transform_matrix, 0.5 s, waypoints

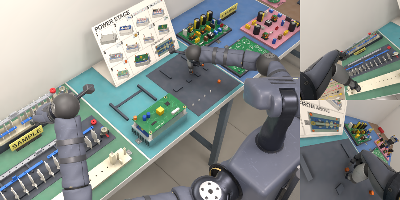R 673 -356 22, -1 0 -100, 54 -84 0, 13, tips 15 27 124, 15 67 125, 6 44 74, -10 40 66, -22 39 60. L 540 420 353, 0 0 -100, -99 -17 0, 96, tips 15 12 123, 21 -106 124, 4 -106 125, -13 -107 122, -28 -104 102. Base. Camera -208 688 1333, 49 -44 -75, -65 -76 1
right matrix: 0.844 0.537 -0.005 0.673 0.537 -0.844 0.000 -0.356 -0.004 -0.003 -1.000 0.022; gripper: 0.013; thumb: 0.015 0.027 0.124; index: 0.015 0.067 0.125; middle: 0.006 0.044 0.074; ring: -0.010 0.040 0.066; little: -0.022 0.039 0.060
left matrix: 0.167 -0.986 0.000 0.540 -0.986 -0.167 0.001 0.420 -0.001 0.000 -1.000 0.353; gripper: 0.096; thumb: 0.015 0.012 0.123; index: 0.021 -0.106 0.124; middle: 0.004 -0.106 0.125; ring: -0.013 -0.107 0.122; little: -0.028 -0.104 0.102
base: 0.000 0.000 0.000

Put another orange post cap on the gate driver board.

right matrix: 0.844 0.537 -0.004 0.672 0.537 -0.844 0.000 -0.356 -0.004 -0.002 -1.000 0.017; gripper: 0.012; index: 0.014 0.067 0.125; middle: 0.007 0.043 0.073; ring: -0.010 0.040 0.065; little: -0.021 0.039 0.059
left matrix: 0.167 -0.986 0.000 0.540 -0.986 -0.167 0.001 0.421 -0.001 0.000 -1.000 0.353
base: 0.000 0.000 -0.001
